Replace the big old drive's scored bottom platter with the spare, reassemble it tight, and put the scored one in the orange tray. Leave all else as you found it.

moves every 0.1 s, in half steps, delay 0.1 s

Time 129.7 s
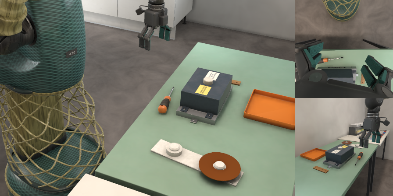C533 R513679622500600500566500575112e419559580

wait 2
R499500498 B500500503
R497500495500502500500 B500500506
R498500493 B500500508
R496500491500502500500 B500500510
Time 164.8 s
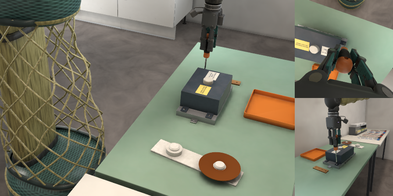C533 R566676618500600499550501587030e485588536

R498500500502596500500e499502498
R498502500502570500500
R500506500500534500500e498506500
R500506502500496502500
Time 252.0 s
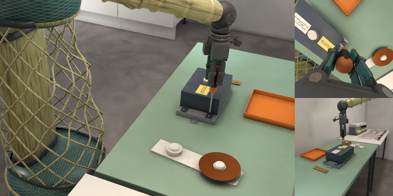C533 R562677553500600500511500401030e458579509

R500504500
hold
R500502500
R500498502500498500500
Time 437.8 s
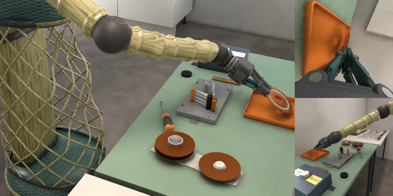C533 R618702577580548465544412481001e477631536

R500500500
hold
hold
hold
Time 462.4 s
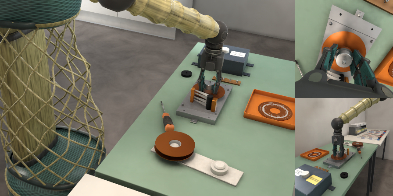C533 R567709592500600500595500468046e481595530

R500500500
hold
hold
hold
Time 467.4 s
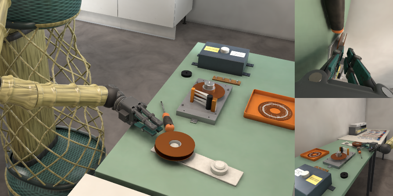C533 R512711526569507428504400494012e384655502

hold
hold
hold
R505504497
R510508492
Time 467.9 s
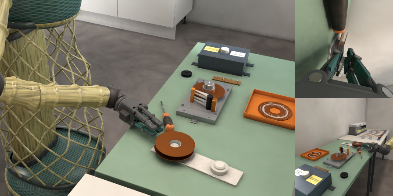C533 R512711526568506427504400496012e386657503

R513506491500500498500
R511502490
R511500488
R514498487
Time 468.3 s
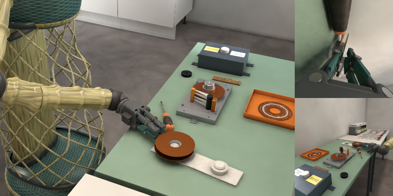C533 R514713524568505427503400496012e387657503

R513498489
R511498490
hold
hold
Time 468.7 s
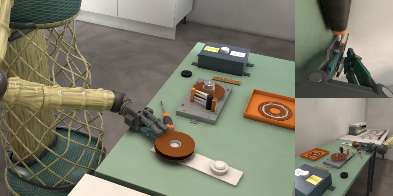C533 R517712521568505427503400496012e388656503

R500498500
R502498499
hold
hold
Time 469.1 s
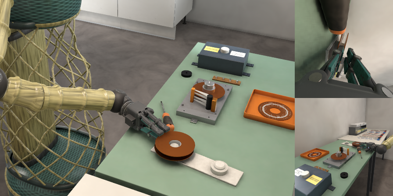C533 R517712521568505427503400496012e388656503

R500500502500500500488
hold
hold
hold
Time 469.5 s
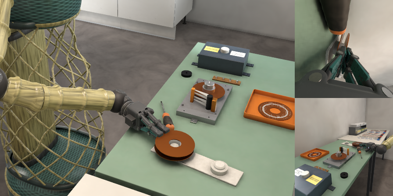C533 R517712521568505427503400496001e388656503

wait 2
R500484500
R501468502e493490494
R508456517500498500500e498490493
R514452534498494500500e505494495
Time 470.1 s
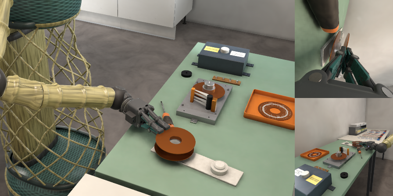C533 R517708521568506427504400495001e388655502

R528450561498490500500e520502503
R538454584500488500500e536512511
R545460598500488500500e549520517
R548464603498486500500e554526522
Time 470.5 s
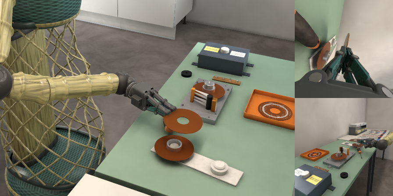C533 R524698536573506432504400496001e392655503

R548470605498486500500e557528527
R545476606500486500500e561528530
R547484607500484500500e562528532
R549490609500482500500e561528536
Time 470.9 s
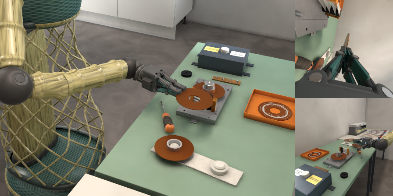C533 R534692558580506440505400497001e405661508

R547498609500480498500e559526538
R547504607500478498500e555522537
R546514604500474500500e549518533
R542524602500472500500e544516530
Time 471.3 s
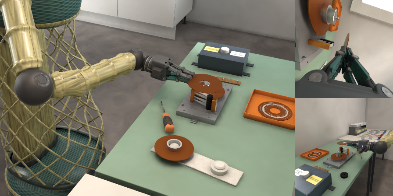C533 R545692582588505453504400497001e418667517

R533536581500474500500e531514524
R522544553500480500500e516512518
R510540525
R502532507
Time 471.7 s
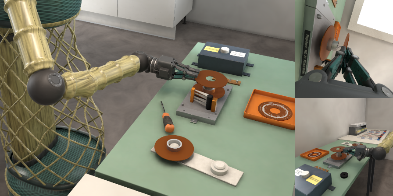C533 R552700597595505468504400498001e425671523

R500518500500498502500
hold
hold
hold
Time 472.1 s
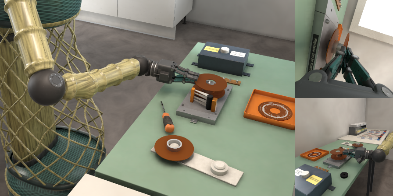C533 R552703598595506469505400498001e426671523

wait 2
R497502503
R495504505
R495506505
R498508501
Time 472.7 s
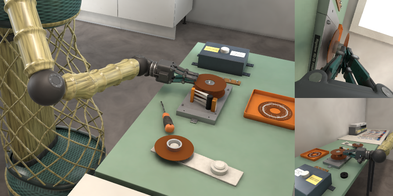C533 R551704598595506469505400498001e425672524

R500508500
R500508500
R500510500
R500512500500502500500
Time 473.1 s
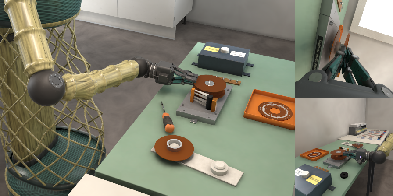C533 R551705598595505469505400498001e425672524

R500492500
R500488500500500500500
hold
hold
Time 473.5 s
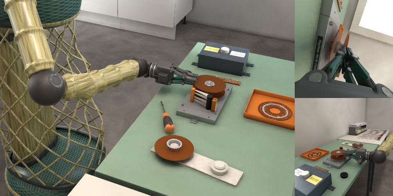C533 R551705598595505469505400498001e426672524

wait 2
R500502500
R500506500
R500510500
R500512500
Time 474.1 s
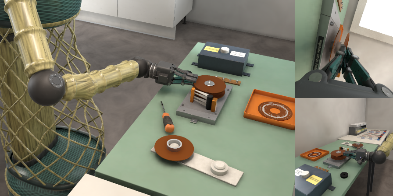C533 R551706598595505469505400498001e425672524

R500512500500502500500
R500510500
R500508500
hold
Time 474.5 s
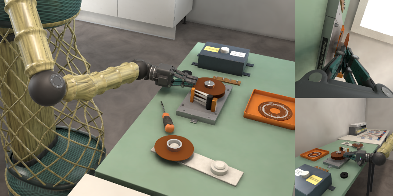C533 R551708598595505468505400498001e426673525

hold
hold
R500500500500500500510
R500500500500500500506
hold
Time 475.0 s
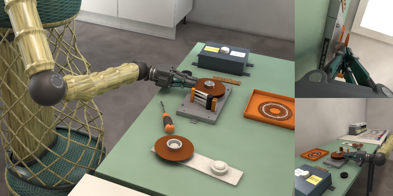C533 R551709598595505468505400498005e426673525

hold
R495500503
R484500506
R470496505502498500506
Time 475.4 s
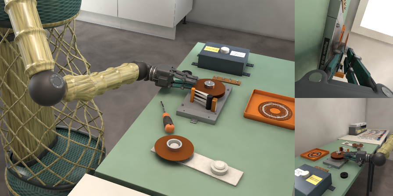C533 R551709598595505468505400498012e425673525

R458488502504492499500e465492477
R457480483512480501514e445468449
R462474455524468504500e425430415
R470470432532458506507e412400401
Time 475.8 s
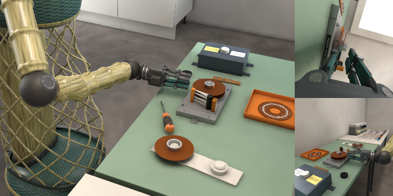C533 R543707598597507475506400494026e418670519

R473472419534454511500e403386403
R475476413533454517507
R480480408530456520500
R483482405527458523506
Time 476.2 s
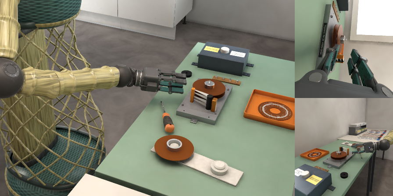C533 R536701582598517509518405473040e398648499

R485488405524464529500
R485494403518470535507
R486498400512474540500
R490498401510480544508
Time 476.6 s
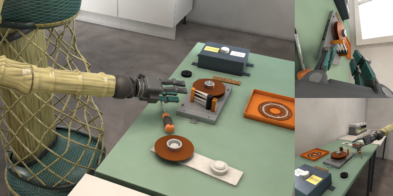C533 R533699561587532538545418466053e383633492

R493500414506488541500e513432481
R496504425500494539500e518446486
R495508431496498538507e521460491
R497508431493506544500e529456491
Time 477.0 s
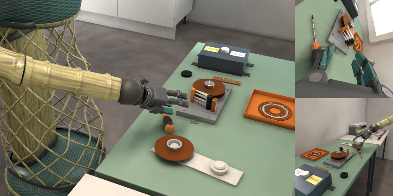C533 R530699542570553548570437467061e383620488

R497512429490510549500
R500512428485516552500
R499514430480524555500e565450498
R498514434475530558500e574456502
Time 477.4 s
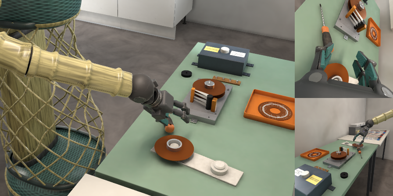C533 R529702527550577540586462465068e391610486

R497514437473534557500e579466508
R499510446470536552500
R500510452469536548500
R499506465474530539500
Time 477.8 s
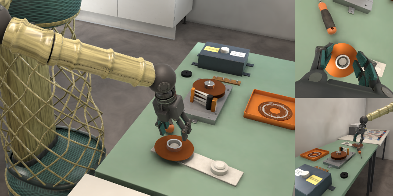C533 R528705513521597515585490448068e406602487

R500502477482522529500
R501502488490512516500
R500500498494504507500
hold
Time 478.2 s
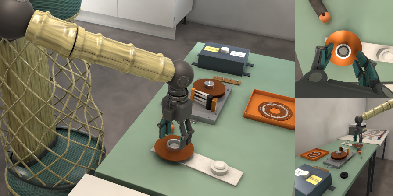C533 R528706506501600500576500434068e418599490

hold
hold
hold
R500516506502500500496
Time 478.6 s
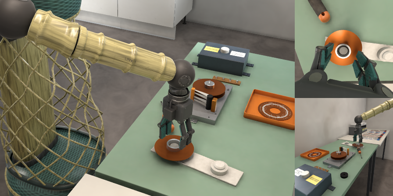C533 R528706506500600499575500434068e419599490

R499530510e503522503
R500534508e503522503
R501528504
R501512502
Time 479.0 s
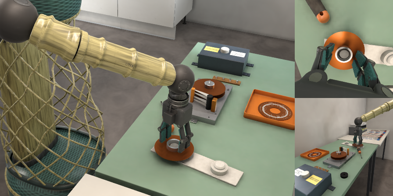C533 R527711508499600500575500434064e420602491

hold
hold
R500500502500500500474
hold
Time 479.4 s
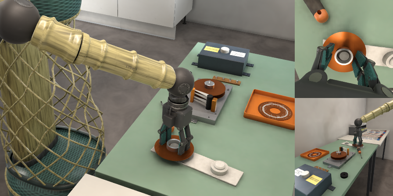C533 R528713508500600500575500434064e421603491

hold
hold
hold
hold
R500480502
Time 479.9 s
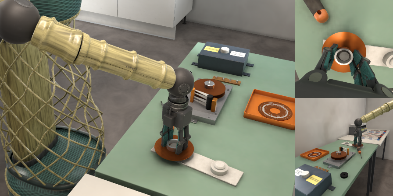C533 R528713508500600500575500434046e421603491

R502462507
R514450533500496500500
R528448561500492500500e523484506
R540448585500490500500e540486514
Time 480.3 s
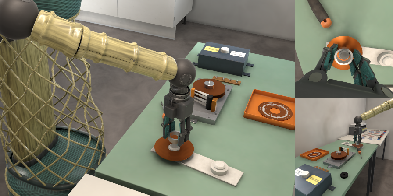C533 R530705512500600500577500436046e421599491

R546454596500488500500e555488520
R548458603500486500500e564486524
R546466604500486500500e565490527
R548464605500486500500e568488532
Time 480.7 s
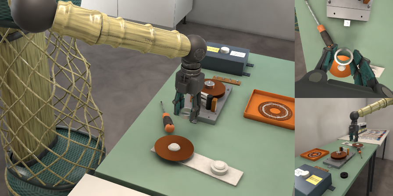C533 R540696533500600500582500443046e432596495

R548470605500484500500e570492534
R547480607500484500500e571496539
R547484607500486500500e572500543
R549486607500486498500e573498547
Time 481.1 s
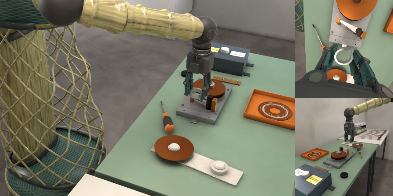C533 R550690556500600500588500453046e447595502

R547500609502484500500e577506555
R549508609500484500500e579510561
R548518605500486500500e571518561
R541530591500488498500e560524556
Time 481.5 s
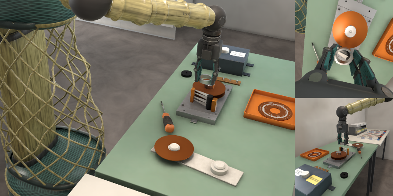C533 R561690580499600500593500464046e464595514

R532538570500492498500e547528549
R517540539
R505534514
R500520500
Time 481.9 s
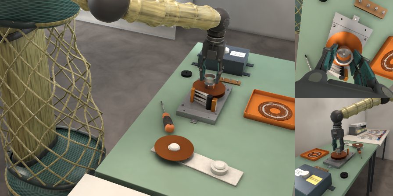C533 R567698592500600500595500468046e475601525

hold
R500500500
hold
hold
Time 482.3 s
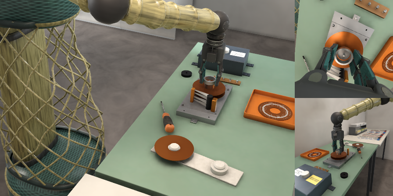C533 R567700592500600500595500468046e476602525

R500502500
R500506500
R500510502
R500510502
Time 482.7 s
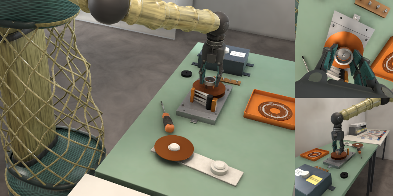C533 R567701592500600500595500468046e476602526

R500508500
R500508500
R500510502
R500510502
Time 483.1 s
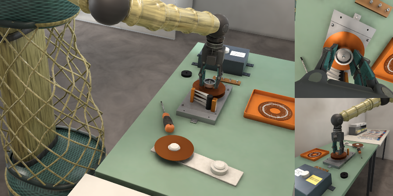C533 R567703592500600500595500468046e476603526

R500510500
R500510500
R500508500e498514500
R500506500e498514500
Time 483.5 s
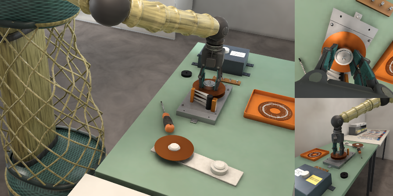C533 R567705592500600500595500468046e476604526

R500508500e503504503
R500500500e500498500
Re500500500
hold
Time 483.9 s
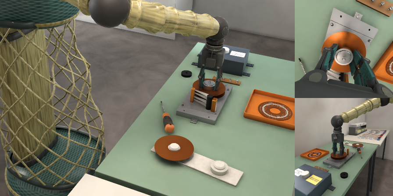C533 R567705592500600500595500468046e476605526

hold
hold
hold
R500500500500498500517
hold
